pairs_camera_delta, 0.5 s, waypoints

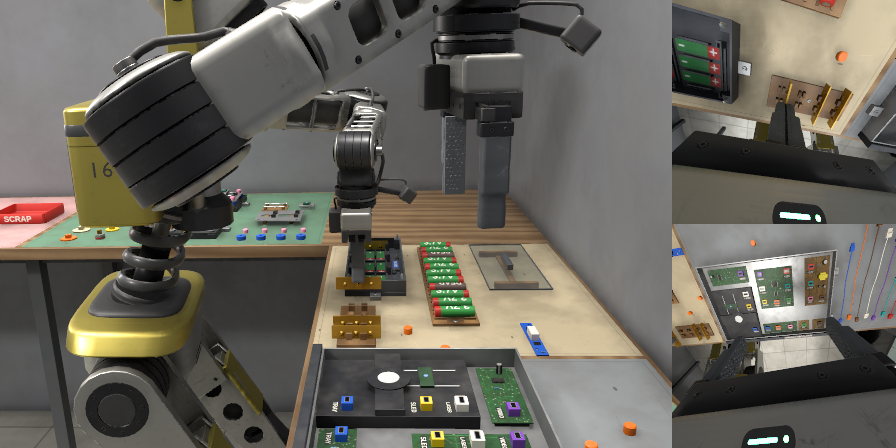R 118 -25 562, 3 96 27, 7 27 -96, 110. L 37 84 1068, 3 96 28, -5 28 -96, 1. Base. Camera 449, -3 -96 -27

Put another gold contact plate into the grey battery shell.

R: position x=+0 y=+0 z=+0 | L: position x=+26 y=-60 z=+196 rotation rx=+0.1 ry=+0.0 rz=+0.1 grip=-1 | base forward=+0 left=+0 turn_left=+0.0
